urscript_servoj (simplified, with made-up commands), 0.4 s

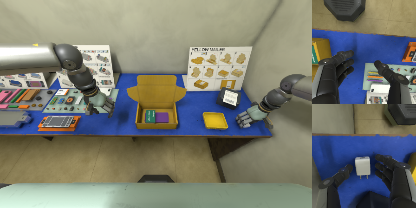R joints 101 72 -124 86 -67 5 10, 467 -541 22, 0 0 -100, -8 100 0, 55, tips 0 -37 145, 23 36 147, 0 36 147, -23 36 147. L joints 116 51 -121 118 -74 9 64, 465 273 140, 0 1 -100, 0 100 1, 50, tips 0 35 144, 23 -33 146, 0 -33 146, -23 -33 146. Torso joints 720. Base. Head 0 52. Camera 130 -1 640, 61 0 -79, 0 -100 0
right: servoj([1.7612, 1.2574, -2.1625, 1.5043, -1.1631, 0.0866, 0.1687])
right: rq_move(143)
right: set_thumb([0.000, -0.037, 0.145])
right: set_index([0.023, 0.036, 0.147])
right: set_middle([0.000, 0.036, 0.147])
right: set_ring([-0.023, 0.036, 0.147])
left: servoj([2.0275, 0.8835, -2.1184, 2.0576, -1.2847, 0.1621, 1.1172])
left: rq_move(155)
left: set_thumb([0.000, 0.035, 0.144])
left: set_index([0.023, -0.033, 0.146])
left: set_middle([0.000, -0.033, 0.146])
left: set_ring([-0.023, -0.033, 0.146])
set_torso([0.720])
set_base([0.000, 0.000, 0.0000])
set_head([0.0008, 0.9075])

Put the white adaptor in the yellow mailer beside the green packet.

right: servoj([1.7589, 1.2580, -2.1629, 1.5051, -1.1592, 0.0859, 0.1688])
right: rq_move(175)
right: set_thumb([0.000, -0.028, 0.145])
right: set_index([0.023, 0.026, 0.147])
right: set_middle([0.000, 0.027, 0.147])
right: set_ring([-0.023, 0.026, 0.147])
left: rq_move(154)
left: set_thumb([0.000, 0.034, 0.145])
left: set_middle([0.000, -0.033, 0.147])
